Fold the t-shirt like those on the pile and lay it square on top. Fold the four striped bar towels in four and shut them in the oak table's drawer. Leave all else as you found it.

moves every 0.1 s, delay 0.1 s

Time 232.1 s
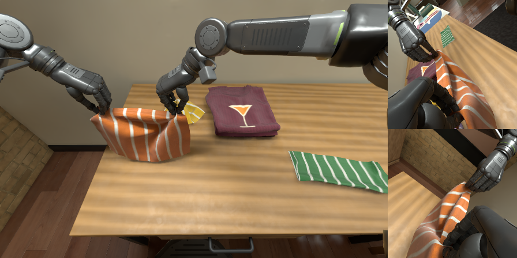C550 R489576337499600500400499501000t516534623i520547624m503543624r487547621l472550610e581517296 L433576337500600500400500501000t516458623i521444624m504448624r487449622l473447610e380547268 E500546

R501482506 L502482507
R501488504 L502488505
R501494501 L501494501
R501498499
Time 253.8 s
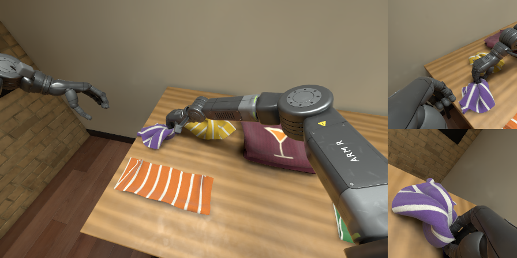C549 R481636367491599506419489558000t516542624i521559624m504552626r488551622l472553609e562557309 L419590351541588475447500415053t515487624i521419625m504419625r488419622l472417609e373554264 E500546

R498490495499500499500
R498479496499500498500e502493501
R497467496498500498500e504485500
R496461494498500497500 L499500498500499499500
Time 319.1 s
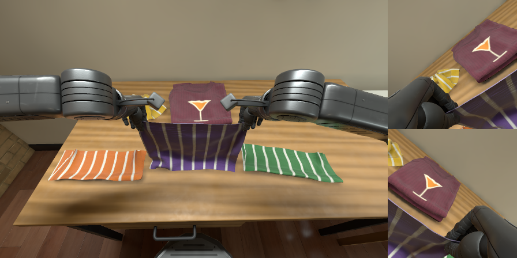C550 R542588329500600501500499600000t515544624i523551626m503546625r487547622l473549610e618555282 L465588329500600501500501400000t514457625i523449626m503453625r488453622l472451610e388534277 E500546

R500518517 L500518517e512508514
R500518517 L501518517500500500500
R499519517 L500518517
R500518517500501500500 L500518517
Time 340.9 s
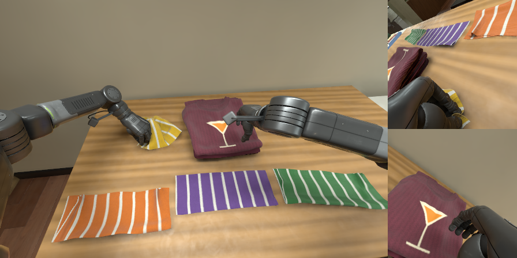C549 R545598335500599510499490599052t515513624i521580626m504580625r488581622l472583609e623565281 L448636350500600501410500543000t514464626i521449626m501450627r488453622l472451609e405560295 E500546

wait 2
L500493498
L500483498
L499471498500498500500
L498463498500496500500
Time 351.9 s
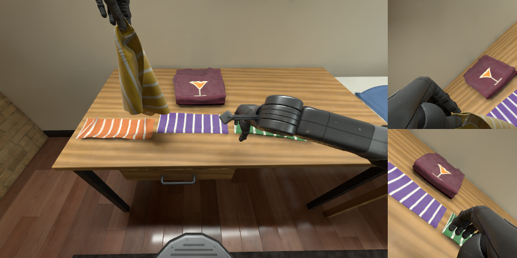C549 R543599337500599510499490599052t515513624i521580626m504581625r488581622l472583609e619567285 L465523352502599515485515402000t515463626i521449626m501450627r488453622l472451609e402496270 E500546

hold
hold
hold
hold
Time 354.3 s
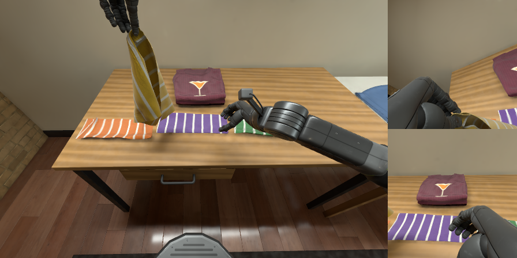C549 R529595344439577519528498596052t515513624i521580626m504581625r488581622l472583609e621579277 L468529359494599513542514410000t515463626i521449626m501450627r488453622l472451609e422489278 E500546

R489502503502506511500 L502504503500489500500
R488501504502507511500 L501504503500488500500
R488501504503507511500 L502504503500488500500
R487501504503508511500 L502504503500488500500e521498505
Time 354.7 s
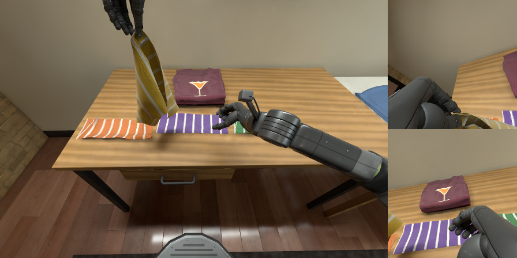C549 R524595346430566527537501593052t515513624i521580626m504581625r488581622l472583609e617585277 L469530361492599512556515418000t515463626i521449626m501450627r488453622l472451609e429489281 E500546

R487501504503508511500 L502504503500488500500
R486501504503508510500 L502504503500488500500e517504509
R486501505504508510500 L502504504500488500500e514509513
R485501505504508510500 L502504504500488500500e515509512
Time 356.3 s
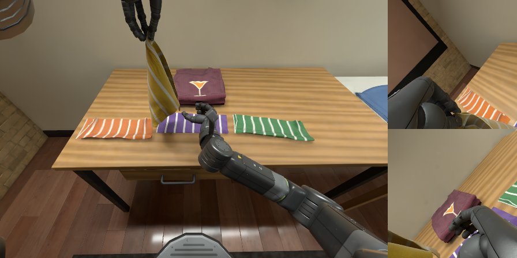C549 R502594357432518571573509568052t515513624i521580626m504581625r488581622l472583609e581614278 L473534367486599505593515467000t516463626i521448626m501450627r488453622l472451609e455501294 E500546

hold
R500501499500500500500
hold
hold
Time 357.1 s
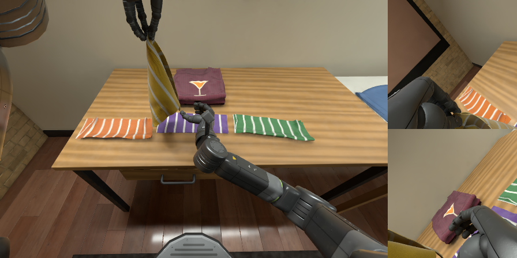C549 R501594357433517572574509567052t515513624i521580626m504581625r488581622l472583609e581615277 L473535368486599504594515469000t516463626i521448626m501450627r488453622l472451609e456501295 E500546

hold
hold
hold
hold
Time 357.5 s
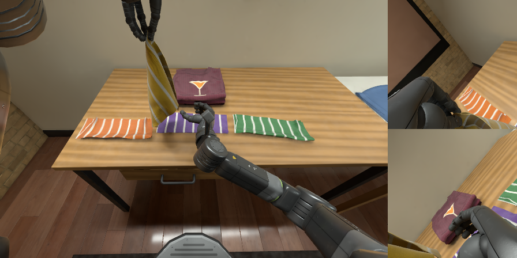C549 R501594357433517572574509567052t515513624i521580626m504581625r488581622l472583609e581615278 L472535368486599504594515469000t516463626i521448626m501450627r488453622l472451609e455501295 E500546

hold
hold
hold
hold
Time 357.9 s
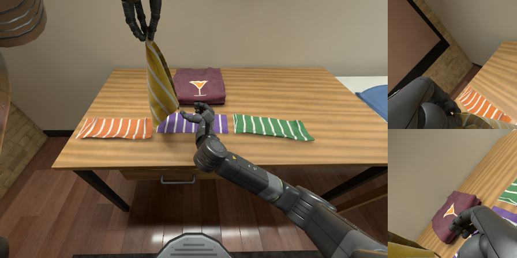C549 R501594357433517572574509567052t515513624i521580626m504581625r488581622l472583609e581615278 L472535368486599504594515469000t516463626i521448626m501450627r488453622l472451609e455501295 E500546

hold
hold
hold
hold
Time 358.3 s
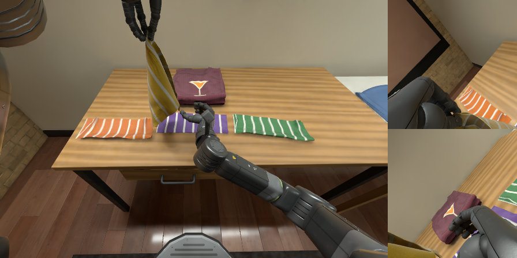C549 R501594357432517572574509567052t515513624i521580626m504581625r488581622l472583609e581615278 L472535368486599504594515469000t516463626i521448626m501450627r488453622l472451609e455501295 E500546

hold
hold
hold
hold
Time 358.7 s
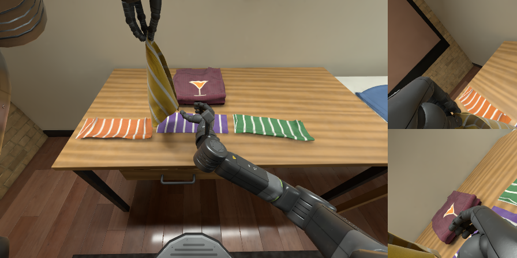C549 R501594357432517572574509567052t515513624i521580626m504581625r488581622l472583609e581615278 L472535368486599504594515469000t516463626i521448626m501450627r488453622l472451609e455501295 E500546

hold
hold
hold
hold
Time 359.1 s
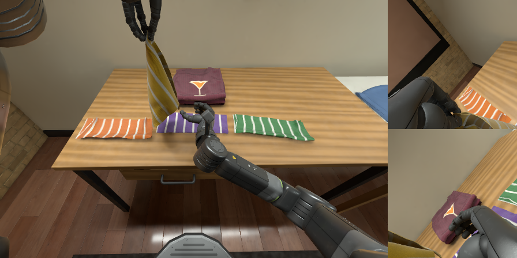C549 R501594357432517572574509567052t515513624i521580626m504581625r488581622l472583609e581615278 L472535368486599504594515469000t516463626i521448626m501450627r488453622l472451609e455501295 E500546

hold
hold
hold
hold
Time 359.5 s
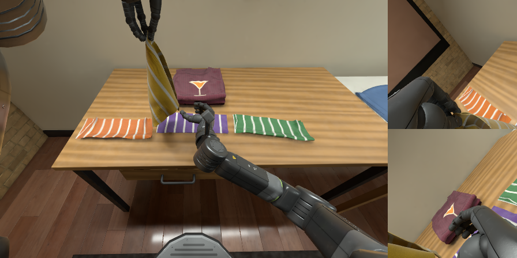C549 R501594357433517572574509567052t515513624i521580626m504581625r488581622l472583609e581615278 L472535368486599504594515469000t516463626i521448626m501450627r488453622l472451609e455501295 E500546

hold
hold
hold
hold
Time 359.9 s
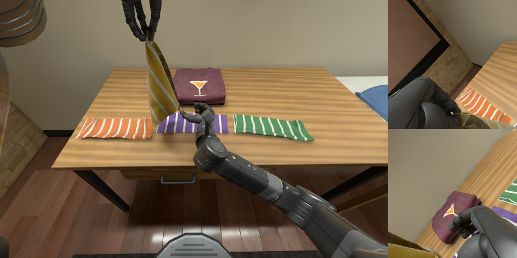C549 R501594357433517572574509567052t515513624i521580626m504581625r488581622l472583609e581615278 L472535368486599504594515469000t516463626i521448626m501450627r488453622l472451609e455501295 E500546

hold
hold
hold
hold
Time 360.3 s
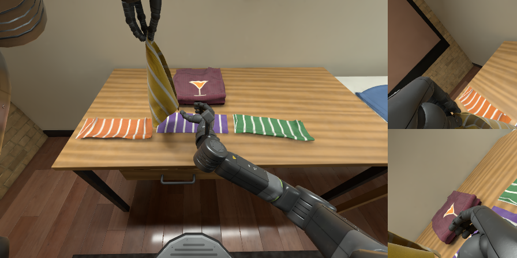C549 R501594357433517572574509567052t515513624i521580626m504581625r488581622l472583609e581615278 L472535368486599504594515469000t516463626i521448626m501450627r488453622l472451609e455501295 E500546

hold
hold
hold
hold
hold
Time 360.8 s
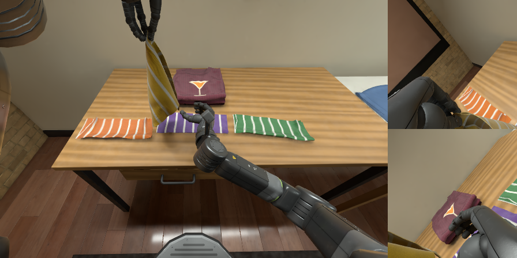C549 R501594357433517572574509567052t515513624i521580626m504581625r488581622l472583609e581615278 L472535368486599504594515469000t516463626i521448626m501450627r488453622l472451609e455501295 E500546

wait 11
R498504502501499502500t500504500i500496500m500496500r500496500l500496500e501497502
R496508506502498504500t500507500m500498500e500499500
R493512510502498505500t500502500i500498500r500498500l500498500e494505495
R490513512502498504500t500505500i500497500m500499500r500499500l500499500e485510491
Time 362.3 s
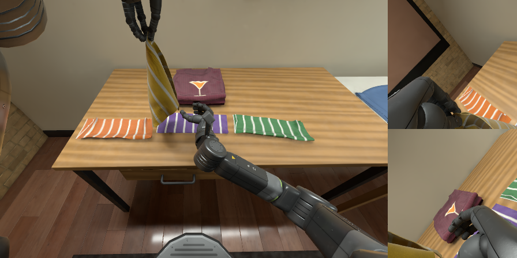C549 R499597360430513571572511569044t515518624i521577626m504578625r488578622l472579609e580615277 L472535368486599504594515469000t516463626i521448626m501450627r488453622l472451609e455501295 E500546

R488509514502499503500t500499500i500499500m500498500e479511493
R487505514e476508497
R486502515i500501500e477503503
R485500515500500500500
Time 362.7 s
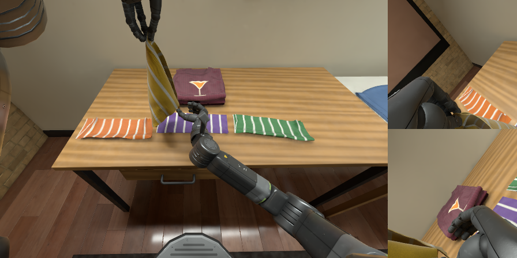C549 R494599366429510570571512570044t515517624i521576626m504576625r488577622l472579609e571619275 L472535368486599504594515469000t516463626i521448626m501450627r488453622l472451609e455501295 E500546

R485500513
R487501511
R489501508
R492500505
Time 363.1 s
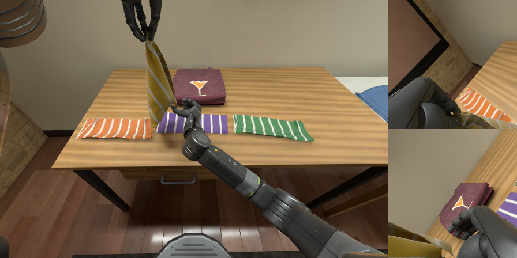C549 R489599371429510570571512570044t515517624i521576626m504576625r488577622l472579609e566617278 L472535368486599504594515469000t516463626i521448626m501450627r488453622l472451609e455501295 E500546

R496500502
R499500500
hold
R500501499
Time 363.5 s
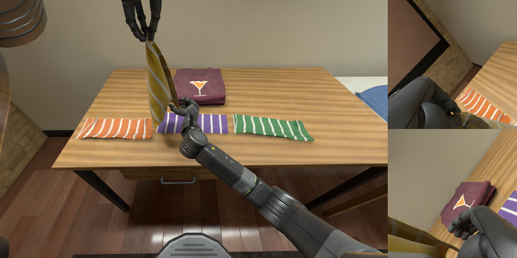C549 R488599372429510570571512570044t515517624i521576626m504576625r488577622l472579609e564617278 L472535368486599504594515469000t516463626i521448626m501450627r488453622l472451609e455501295 E500546

hold
hold
hold
hold
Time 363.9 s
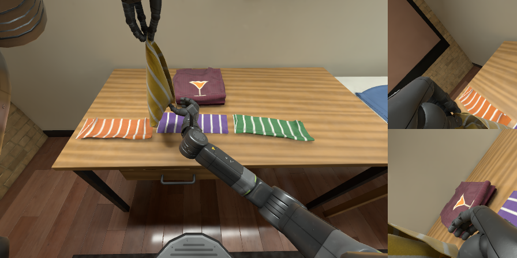C549 R488599372429510570571512570044t515517624i521576626m504576625r488577622l472579609e564617278 L472535368486599504594515469000t516463626i521448626m501450627r488453622l472451609e455501295 E500546

hold
hold
hold
hold
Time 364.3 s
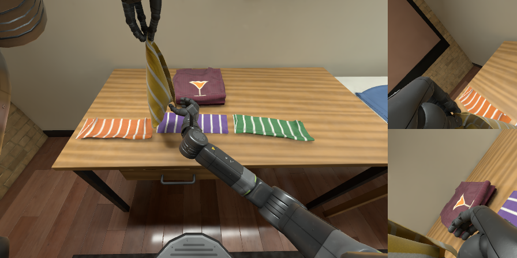C549 R488599372429510570571512570044t515517624i521576626m504576625r488577622l472579609e564617278 L472535368486599504594515469000t516463626i521448626m501450627r488453622l472451609e455501295 E500546

hold
hold
hold
hold
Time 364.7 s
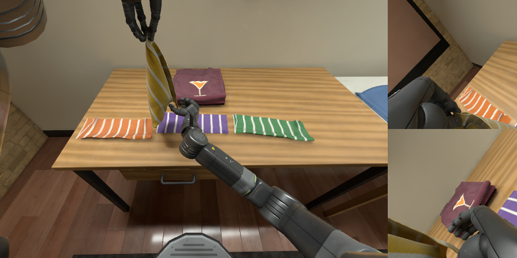C549 R488599372429510570571512570044t515517624i521576626m504576625r488577622l472579609e564617278 L472535368486599504594515469000t516463626i521448626m501450627r488453622l472451609e455501295 E500546

hold
hold
hold
hold
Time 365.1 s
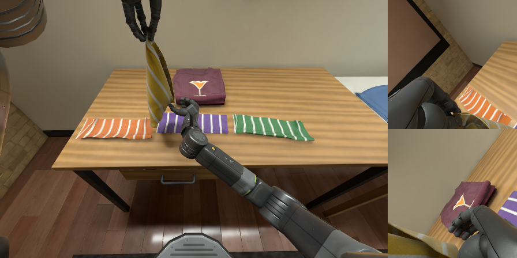C549 R488599372429510570571512570044t515517624i521576626m504576625r488577622l472579609e564617278 L472535368486599504594515469000t516463626i521448626m501450627r488453622l472451609e455501295 E500546

hold
hold
hold
hold
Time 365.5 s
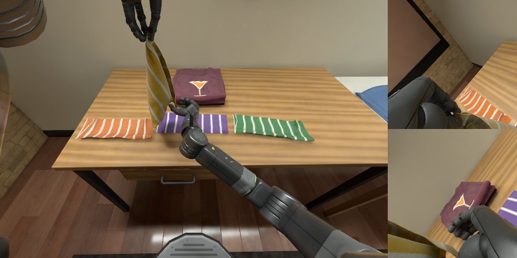C549 R488599372429510570571512570044t515517624i521576626m504576625r488577622l472579609e564617278 L472535368486599504594515469000t516463626i521448626m501450627r488453622l472451609e455501295 E500546

hold
hold
hold
hold
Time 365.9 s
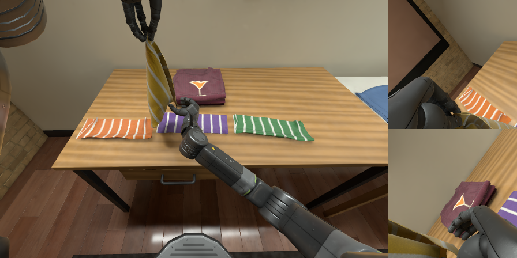C549 R488599372429510570571512570044t515517624i521576626m504576625r488577622l472579609e564617278 L472535368486599504594515469000t516463626i521448626m501450627r488453622l472451609e455501295 E500546

hold
hold
hold
hold
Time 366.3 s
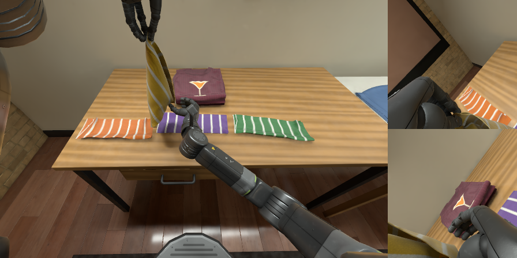C549 R488599372429510570571512570044t515517624i521576626m504576625r488577622l472579609e564617278 L472535368486599504594515469000t516463626i521448626m501450627r488453622l472451609e455501295 E500546

hold
hold
hold
hold
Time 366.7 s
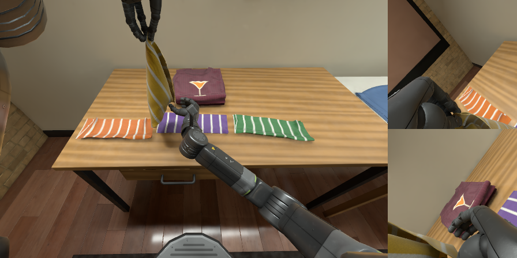C549 R488599372429510570571512570044t515517624i521576626m504576625r488577622l472579609e564617278 L472535368486599504594515469000t516463626i521448626m501450627r488453622l472451609e455501295 E500546

hold
hold
hold
hold
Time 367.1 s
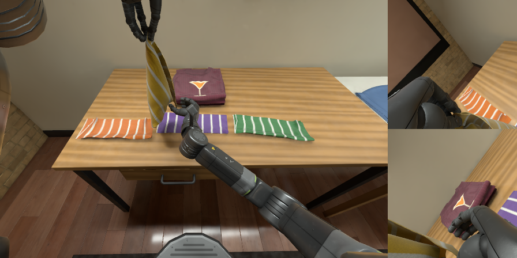C549 R488599372429510570571512570044t515517624i521576626m504576625r488577622l472579609e564617278 L472535368486599504594515469000t516463626i521448626m501450627r488453622l472451609e455501295 E500546

hold
hold
hold
hold
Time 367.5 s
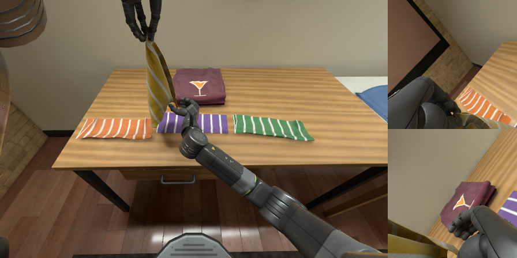C549 R488599372429510570571512570044t515517624i521576626m504576625r488577622l472579609e564617278 L472535368486599504594515469000t516463626i521448626m501450627r488453622l472451609e455501295 E500546

hold
hold
hold
hold
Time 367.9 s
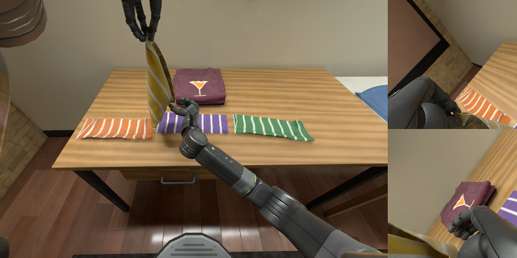C549 R488599372429510570571512570044t515517624i521576626m504576625r488577622l472579609e564617278 L472535368486599504594515469000t516463626i521448626m501450627r488453622l472451609e455501295 E500546

Ri500499500l500499500
R500500498t500505500i500494500m500495500r500495500l500495500
R500500497
R501500496i500494500m500495500r500495500l500495500
R501500496t500504500i500494500m500495500r500495500l500495500
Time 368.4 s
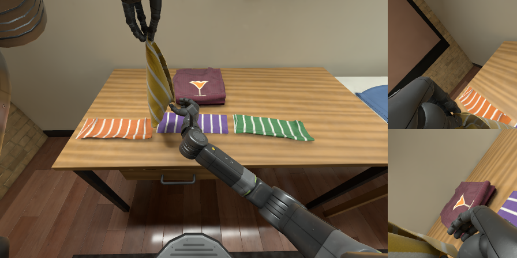C549 R488599371429510570571512570035t515521624i521570626m504572625r488573622l472574609e564617278 L472535368486599504594515469000t516463626i521448626m501450627r488453622l472451609e455501295 E500546

R501500496t500504500i500494500m500495500r500495500l500495500
R500501496t500504500i500494500m500495500r500495500l500495500
R500501496t500504500i500494500m500495500r500495500l500495500
R500500496t500504500i500494500m500495500r500495500l500495500
